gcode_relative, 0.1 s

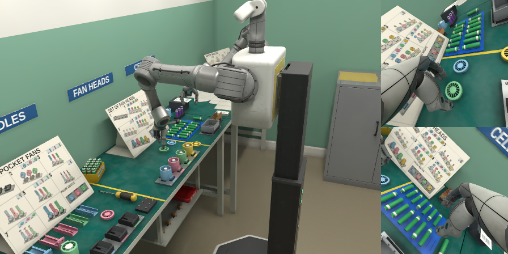R 573 -500 168, 1 0 -100, 96 26 1, 56, tips 13 15 134, 25 87 136, 7 87 136, -11 43 71. L 587 -137 47, 0 0 -100, -64 77 0, 61, tips 12 -12 134, 25 -89 136, 7 -90 135, -11 -44 71. Base. Camera -235 1318 863, 37 -84 -40, -92 -39 -4

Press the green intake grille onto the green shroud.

T1 G91 G1 X0.0 Y0.0 Z0.0 A0.0 B0.0 C0.0 S56.3
T2 G91 G1 X-0.9 Y-1.4 Z-9.9 A0.0 B0.0 C0.0 S61.5
